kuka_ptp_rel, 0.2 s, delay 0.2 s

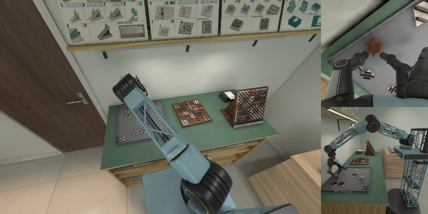R joints -30 68 -33 65 37 57 122, 890 207 68, 0 0 -100, -61 -79 0, 30, tips 0 -28 176, 30 125 157, 0 25 178, -30 122 159. Torso joints 649. Base. Head -14 47. Camera 18 184 920, 66 -17 -73, -24 -97 0

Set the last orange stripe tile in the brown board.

PTP_REL {A1 0.42, A2 0.82, A3 0.24, A4 -0.54, A5 0.14, A6 -0.34, A7 -0.14}
GRIP(30.8)
